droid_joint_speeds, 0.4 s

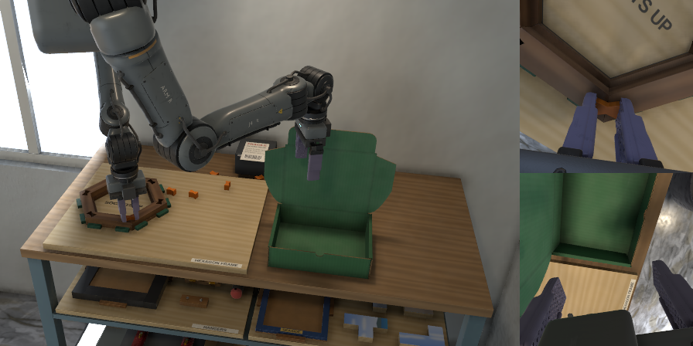R joints 15 -9 -30 80 -1 -97 32, 463 13 271, 0 0 -100, 0 -100 0, 94. L joints -10 41 -80 96 6 -53 -4, 29 175 58, 1 0 -100, 99 15 1, 23. Torso joints 734. Base. Camera 64 -1164 1007, 20 83 -53, 98 -21 3

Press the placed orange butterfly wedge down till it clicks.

[0.00, 0.00, 0.00, 0.00, 0.00, 0.00, 0.00, 0.00, 0.00, 0.01, 0.01, 0.01, -0.01, -0.01, 0.00, 0.60, 0.000, 0.000, 0.000, 0.000]
